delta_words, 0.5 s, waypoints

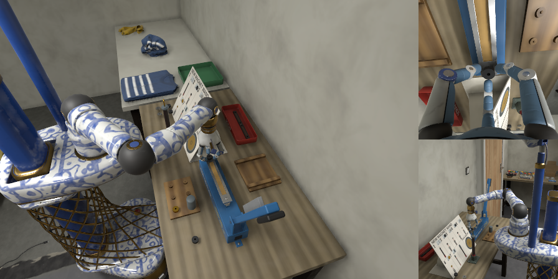R -16 773 709, 0 100 -1, -95 1 31, 31, tips 0 -23 146, 20 12 146, -20 12 146. Base. Camera 1642, -2 69 72, 100 2 0

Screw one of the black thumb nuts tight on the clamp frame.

R down 2 ccw 58 open 1t500500500i500500500m500500500 B500500500
